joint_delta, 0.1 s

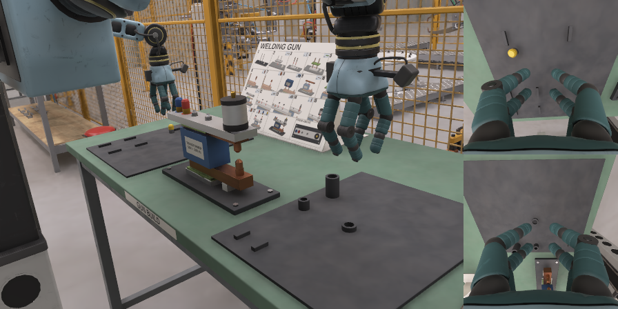R joints 59 93 -69 123 -94 80 31, 360 -384 166, 0 0 -100, -100 0 0, 26, tips 19 -21 131, 19 21 131, -19 21 131, -19 -21 131. L joints 75 79 -94 103 -96 73 -69, 421 398 101, -1 -1 -100, -8 -100 1, 31, tips 19 24 131, 19 -24 131, -19 -24 131, -19 23 131. Torso joints 805. Base. Camera -129 -778 381, 52 79 -33, 81 -58 -9

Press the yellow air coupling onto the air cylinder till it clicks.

R500500500499500500500501t500500500i500501500m500500500r500500500 L476467478365516443576499i500500500m500500500r500500500 B500500500
